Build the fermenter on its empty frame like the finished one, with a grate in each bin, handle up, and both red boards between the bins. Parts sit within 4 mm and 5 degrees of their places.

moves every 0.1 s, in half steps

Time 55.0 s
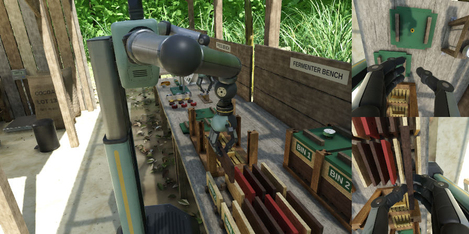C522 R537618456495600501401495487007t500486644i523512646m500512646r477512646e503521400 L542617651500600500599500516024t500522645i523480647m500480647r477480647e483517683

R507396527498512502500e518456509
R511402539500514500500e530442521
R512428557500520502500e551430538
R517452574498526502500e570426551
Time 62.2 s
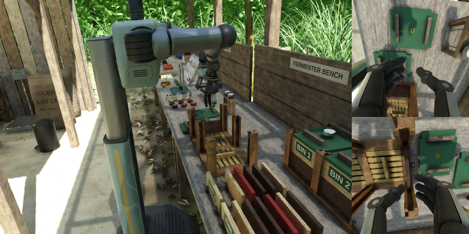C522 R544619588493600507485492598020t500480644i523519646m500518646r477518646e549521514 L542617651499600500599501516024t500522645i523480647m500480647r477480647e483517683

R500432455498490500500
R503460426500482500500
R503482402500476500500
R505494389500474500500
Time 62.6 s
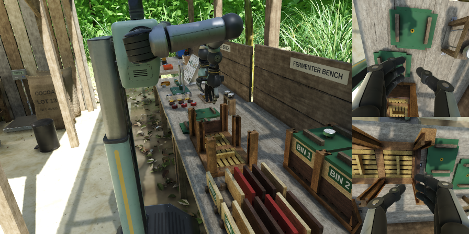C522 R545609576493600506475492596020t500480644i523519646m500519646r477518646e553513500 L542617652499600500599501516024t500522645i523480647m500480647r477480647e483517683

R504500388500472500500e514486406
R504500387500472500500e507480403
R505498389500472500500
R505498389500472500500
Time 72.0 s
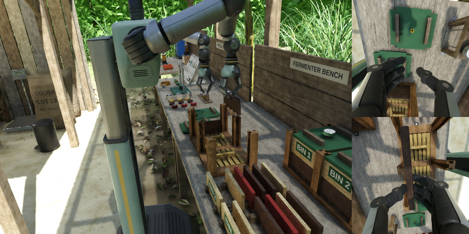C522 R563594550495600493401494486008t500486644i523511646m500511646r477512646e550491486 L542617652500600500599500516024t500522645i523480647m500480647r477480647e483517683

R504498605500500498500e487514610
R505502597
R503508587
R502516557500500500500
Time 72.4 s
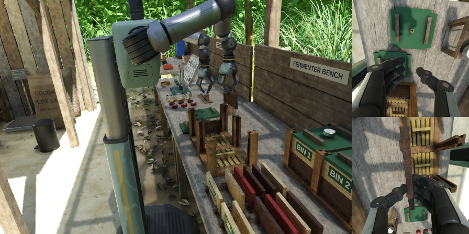C522 R564595569496600492401495486008t500486644i523511646m500511646r477512646e547495508 L542617652499600500599500516024t500522645i523480647m500480647r477480647e483517683

R501520528
R499514506
R498506498
hold
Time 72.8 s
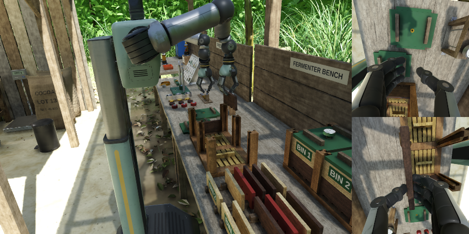C522 R565599573495600492401494486008t500486644i523511646m500511646r477512646e546498513 L542617651499600500599501516024t500522645i523480647m500480647r477480647e483517683

hold
hold
Rt500527485i500483492
hold
hold
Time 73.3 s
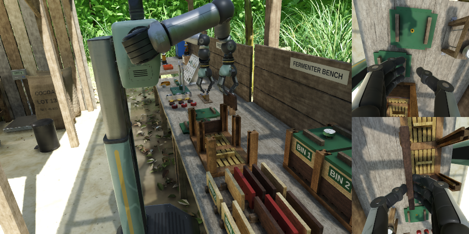C522 R565599573496600492401494486008t500486644i523511646m500511646r477512646e546498513 L542617652499600500599501516024t500522645i523480647m500480647r477480647e483517683

R497496494
R497496494
hold
R497498496
hold
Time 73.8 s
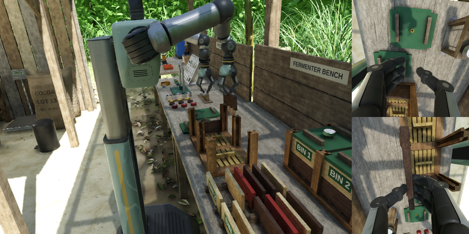C522 R565598573496600492401495486008t500486644i523511646m500511646r477512646e546498512 L542617651499600500599501516024t500522645i523480647m500480647r477480647e483517683

R498506498498500500500
R500518502499500504500
R498524502499500504500
R498522500498500502500
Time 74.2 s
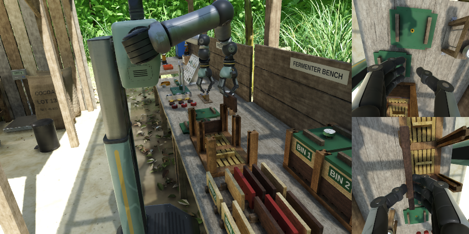C522 R565602573493599491401492486008t500486644i523511646m500511646r477512646e546501514 L542617652499600500599500516024t500522645i523480647m500480647r477480647e483517683

R498520502
R495522507
R494524503502500500500
R497522496506500501500
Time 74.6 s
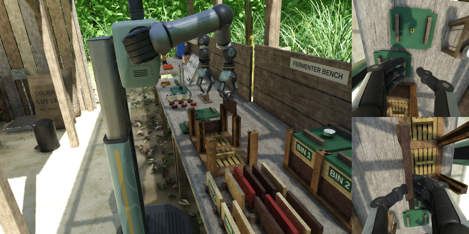C522 R565607574493599491401492486008t500486644i523511646m500511646r477512646e546504516 L542617651499600500599501516024t500522645i523480647m500480647r477480647e483517683

R499516494508500501500
hold
hold
hold
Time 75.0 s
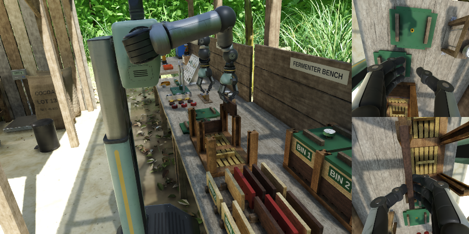C522 R565610574493600494401492486008t500486644i523511646m500511646r477512646e548506514 L542617651499600500599501516024t500522645i523480647m500480647r477480647e483517683

R497516496504500501500
R499540492508500501500
R499570492506500501500
R497590496
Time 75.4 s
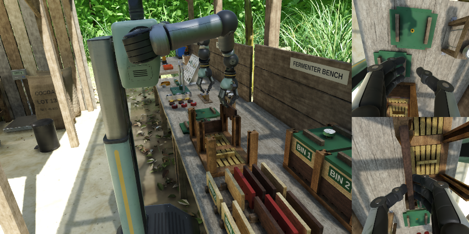C522 R565618573492600498401492486008t500486644i523511646m500511646r477512646e550512511 L542617651500600500599500516024t500522645i523480647m500480647r477480647e483517683

R496600499e499582518
R496598501e495592517
R496580501e490582510
R496560501e488564510
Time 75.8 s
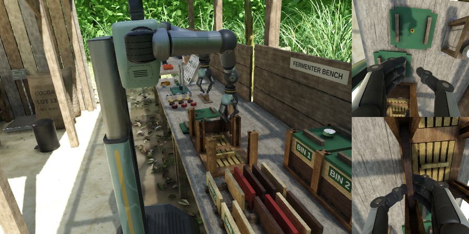C522 R565639573492600498401491486008t500486644i523511646m500511646r477512646e549529514 L542617652499600500599501516024t500522645i523480647m500480647r477480647e483518683

R496540501e489548508
R496524501
R496510501
hold
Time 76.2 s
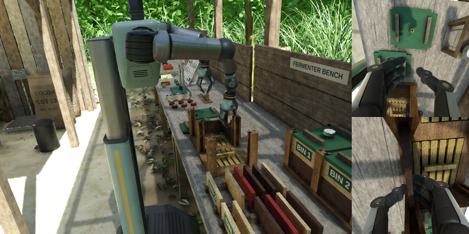C522 R565646572492600498401492486008t500486644i523511646m500511646r477512646e548536514 L542617651499600500599500516024t500522645i523480647m500480647r477480647e483518683

hold
Rt500521490i500487495m500489496r500487495
R496496501t500507497i500495498m500496498r500496498
Rt500499500i500501500m500501500r500501500
hold
Ri500501500m500501500r500501500
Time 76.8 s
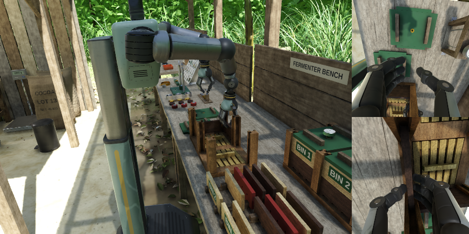C522 R565645573492600498401492486011t500484644i523513646m500513646r477513646e548536514 L542617651499600500599501516024t500522645i523480647m500480647r477480647e483518683

R498494498t500500499r500501500
R498478498t500498500i500503500m500503500r500503500
R497456496t500497500
R499432494
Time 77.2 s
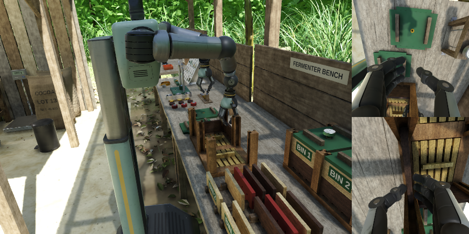C522 R565641573492600498401492486015t500482644i523515646m500515646r477515646e549533513 L542617652499600500599501516024t500522645i523480647m500480647r477480647e483518683

R499412496i500503500m500503500r500503500
R497400496i500503500m500503500
R497398494
R497408480e508438474
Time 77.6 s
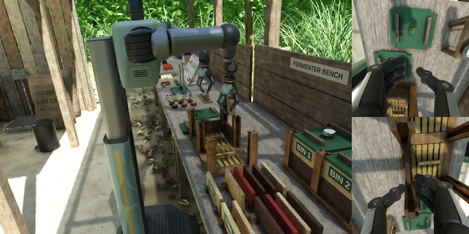C522 R565623573492600498401492486019t500481644i523518646m500518647r477518646e551520509 L542617651499600500599501516024t500522645i523480647m500480647r477480647e483518683

R499426462e508432462
R498454433t500499500e512450441
R498478407t500499501e516474418
R497492393
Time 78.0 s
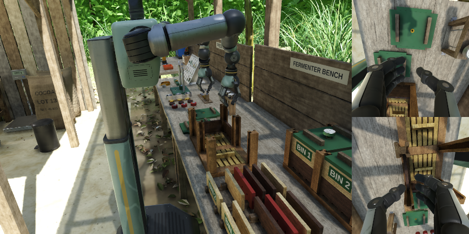C522 R564610560493600498401492486021t500480644i523518646m500519647r477518646e554509495 L542617652500600500599500516024t500522645i523480647m500480647r477480647e483517683

R499498391
R497498391
R497498391500500500500
R497500391
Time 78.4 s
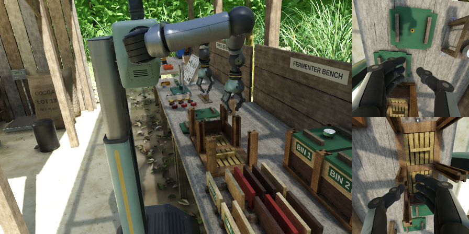C522 R564609536493600499401493486021t500479645i523518646m500519647r477518646e554508472 L542617651499600500599501516024t500522645i523480647m500480647r477480647e483517683

R497500391e483492405
R499498391e476486413
R499498391
R497498391
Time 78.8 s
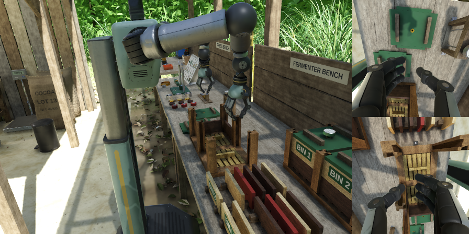C522 R564609512493600499401493486021t500479645i523518646m500519647r477518646e549506451 L542617651499600500599501516024t500522645i523480647m500480647r477480647e483518683

R497500391
R499502391500500498500
R499502391
R497506391e451502428
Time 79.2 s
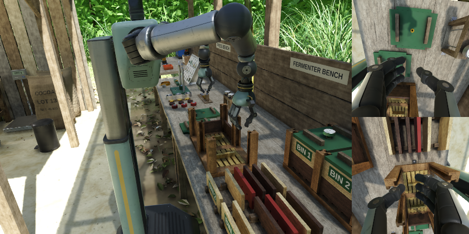C522 R564610489494600499401494486021t500479645i523518646m500519647r477518646e539506431 L542617651499600500599500516024t500522645i523480647m500480647r477480647e483518683

R498514395e449512432
R500520394
R497526393
R498528397
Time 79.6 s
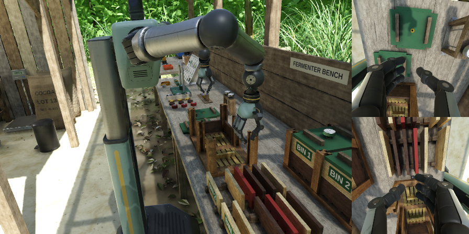C522 R564614466494600499401494486021t500480645i523518646m500519647r477518646e526510416 L542617651499600500599501516024t500522645i523480647m500480647r477480647e483518683

R498534399
R499538401
R499540401500500498500
R499540401e456532467
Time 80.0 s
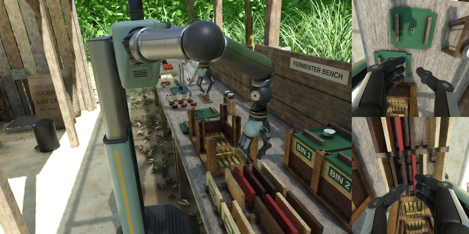C522 R563623444494600499401494486021t500480645i523518646m500519647r477518646e516515407 L542617651500600500599500516024t500522645i523480647m500480647r477480647e483518683

R497538401e461534474
R497540401
R499540405e475526486 Le506500499
R498540411
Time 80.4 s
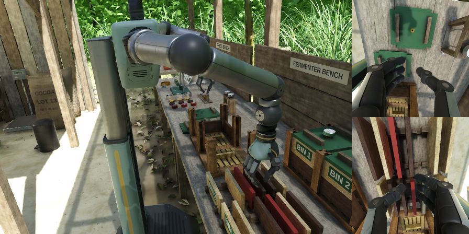C522 R563631425494600499401494486021t500480645i523518646m500519647r477518646e508522402 L542617651499600500599500516024t500522645i523480647m500480647r477480647e483518683

R498540421
R499534449
R497526474500498498500
R498514490
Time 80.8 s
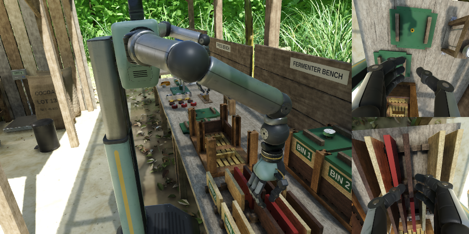C522 R563640410495600499401495485021t500480645i523518646m500519647r477518646e507525402 L542617651499600500599500516024t500522645i523480647m500480647r477480647e483518683

R497506496
hold
hold
hold
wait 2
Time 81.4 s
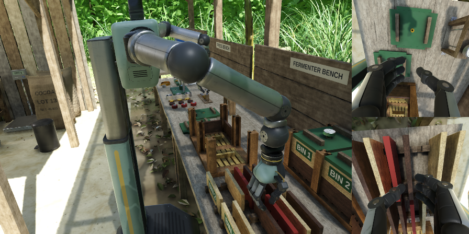C522 R563641409495600499401495485021t500480645i523518646m500519647r477518646e507525402 L542617651499600500599500516024t500522645i523480647m500480647r477480647e483518683

R499498504
hold
hold
hold
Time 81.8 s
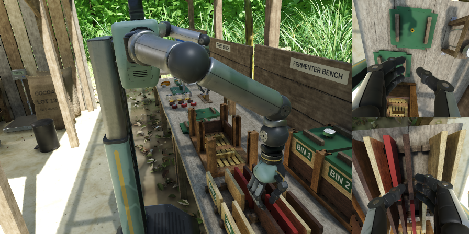C522 R563641410495600499401495485021t500480645i523518646m500519647r477518646e507525402 L542617651499600500599500516024t500522645i523480647m500480647r477480647e483518683

R498510500502500502500
R498520502
R498526502
R498526502502500500500
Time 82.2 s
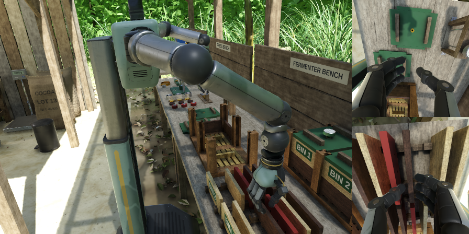C522 R563645410494600500401494485021t500480645i523518646m500519647r477518646e509527403 L542617651499600500599500516024t500522645i523480647m500480647r477480647e483518683

R498522500
R498518500500502500500t500502500i500499500m500498500r500499500
R498512500t500506500i500495500m500495500r500496500
R498504500500500500500
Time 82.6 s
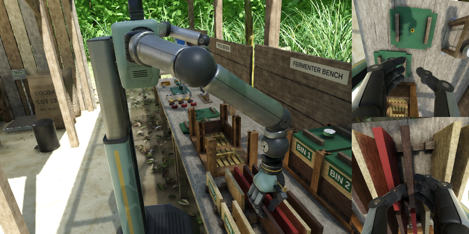C522 R563649410494600500401494486016t500482645i523516647m500516647r477516646e511529404 L542617651499600500599500516024t500522645i523480647m500480647r477480647e483518683

R498500502t500506500i500495500m500495500r500496500
Rt500506500i500495500m500495500r500496500
Rt500501500i500495500m500498500r500496500
Rt500506498i500497499m500497499r500498500
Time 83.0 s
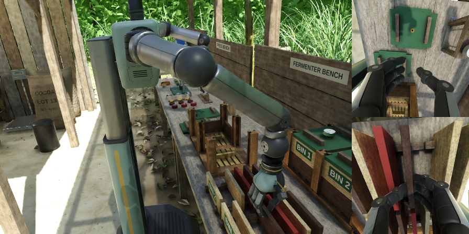C522 R563649410494600501401494486011t500484646i523513647m500513647r477513647e511529405 L542617651499600500599500516024t500522645i523480647m500480647r477480647e483518683

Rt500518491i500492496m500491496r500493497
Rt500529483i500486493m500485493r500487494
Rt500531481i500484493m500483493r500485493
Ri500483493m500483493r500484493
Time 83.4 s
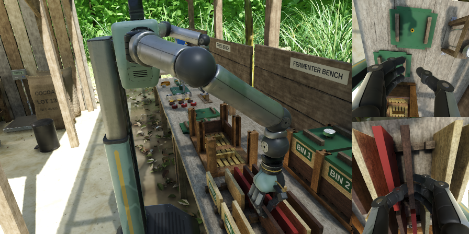C522 R563649410494600501401494486008t500487644i523512646m500513646r477513646e511529405 L542617651499600500599501516024t500522645i523480647m500480647r477480647e483518683

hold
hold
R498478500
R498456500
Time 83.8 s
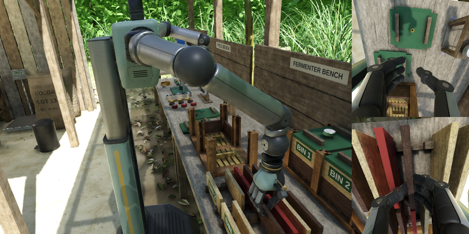C522 R563646410494600501401494486007t500487644i523513646m500513647r477513646e510528404 L542617651499600500599501516024t500522645i523480647m500480647r477480647e483518683

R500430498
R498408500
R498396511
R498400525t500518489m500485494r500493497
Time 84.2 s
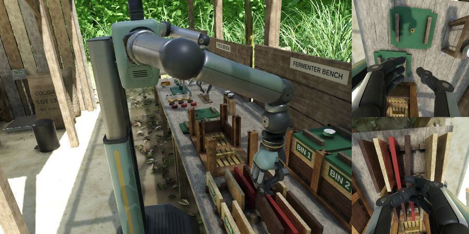C522 R563627412494600501401495485000t500504636i523497640m500512646r477498640e503523400 L542617651500600500599500516024t500522645i523480647m500480647r477480647e483518683

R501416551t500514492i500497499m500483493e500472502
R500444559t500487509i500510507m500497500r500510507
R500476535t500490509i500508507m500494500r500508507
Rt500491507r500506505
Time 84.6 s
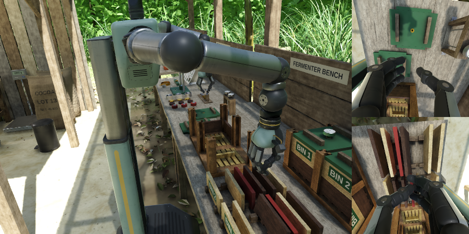C522 R564617420494600500401494485000t500498643i523503646m500511648r477505646e503519400 L542617651499600500599501516024t500522645i523480647m500480647r477480647e483517683

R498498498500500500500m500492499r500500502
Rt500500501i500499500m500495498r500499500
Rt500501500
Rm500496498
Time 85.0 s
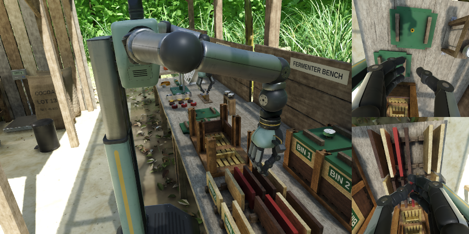C522 R563617420494600500401494485000t500496644i523503646m500510648r477504646e503519400 L542617651500600500599500516024t500522645i523480647m500480647r477480647e483517683

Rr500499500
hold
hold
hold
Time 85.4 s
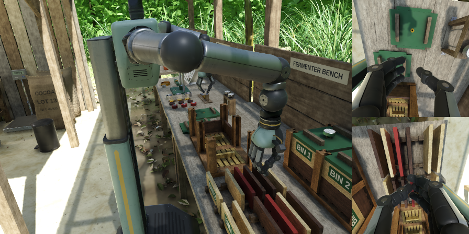C522 R564617420494600500401494485000t500496644i523503646m500510648r477503646e503519400 L542617651499600500599500516024t500522645i523480647m500480647r477480647e483517683

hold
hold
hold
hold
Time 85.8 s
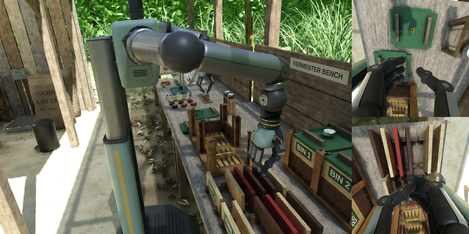C522 R563617420494600500401494485000t500496644i523503646m500510648r477503646e503519400 L542617651499600500599500516024t500522645i523480647m500480647r477480647e483517683

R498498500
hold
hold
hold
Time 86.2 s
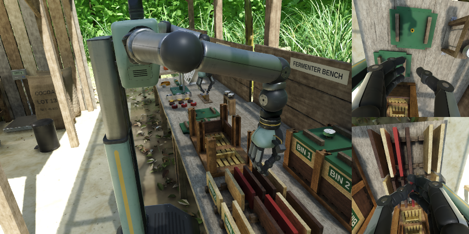C522 R563617420494600500401494485000t500496644i523503646m500510648r477503646e503519400 L542617651499600500599500516024t500522645i523480647m500480647r477480647e483517683

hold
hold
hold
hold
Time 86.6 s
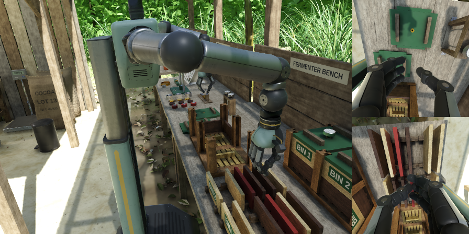C522 R563617420494600500401494485000t500496644i523503646m500510648r477503646e503519400 L542617651499600500599500516024t500522645i523480647m500480647r477480647e483517683

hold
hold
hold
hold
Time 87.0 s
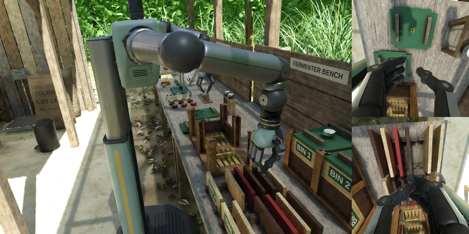C522 R563617420494600500401494485000t500496644i523503646m500510648r477503646e503519400 L542617651499600500599500516024t500522645i523480647m500480647r477480647e483517683

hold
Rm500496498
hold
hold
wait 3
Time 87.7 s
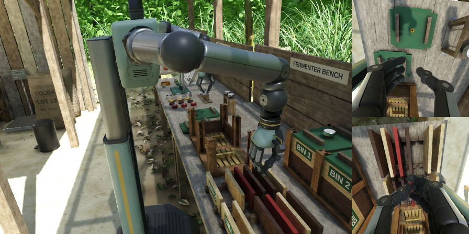C522 R563617420494600500401494485000t500496644i523503646m500510648r477503646e503519400 L542617651499600500599500516024t500522645i523480647m500480647r477480647e483517683

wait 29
Rt500500499
hold
hold
R497514494t500501500i500499500
R498532486t500498500i500502500m500499499r500503500
R498552476t500491501i500509500m500504499r500509500
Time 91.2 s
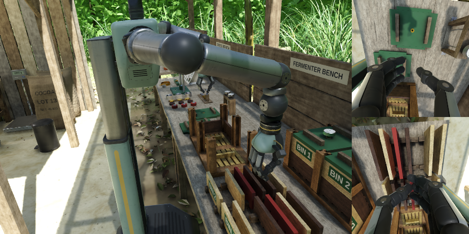C522 R563622418494600500401494485000t500495644i523504646m500510648r477504646e504520401 L542617651499600500599500516024t500522645i523480647m500480647r477480647e483517683

R497566470t500485501i500515500m500509499r500514500
R496572468498500498500t500485501i500514500m500509499r500513500
R497568472m500507500
R495552481t500495500m500503500
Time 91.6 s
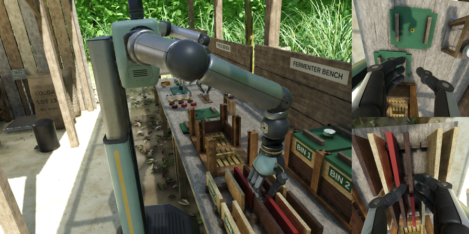C522 R563637412494600499401494486020t500481645i523518646m500518647r477518646e506524402 L542617651499600500599500516024t500522645i523480647m500480647r477480647e483517683

R496534491
R497516496
R498506498500500498500
hold
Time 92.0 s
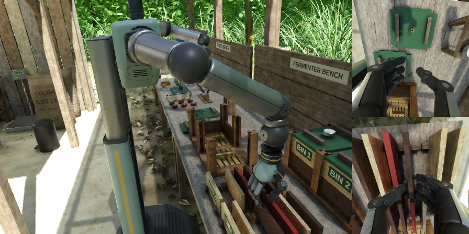C522 R563641411495600499401495486021t500480645i523519646m500519647r477519646e507526402 L542617651499600500599500516024t500522645i523480647m500480647r477480647e483517683

hold
hold
R498510498
R497520496502498498500
